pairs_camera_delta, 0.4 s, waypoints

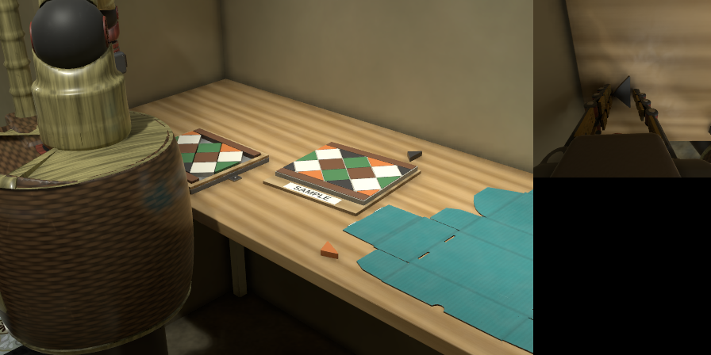R -411 -170 1964, 4 90 43, 70 29 -66, 44. Base. Camera 709, -5 -90 -43

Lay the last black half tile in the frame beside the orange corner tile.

position x=+0 y=+3 z=+1 rotation rx=-0.2 ry=+0.1 rz=-0.2 grip=-19 | base forward=+0 left=+0 turn_left=+0.0
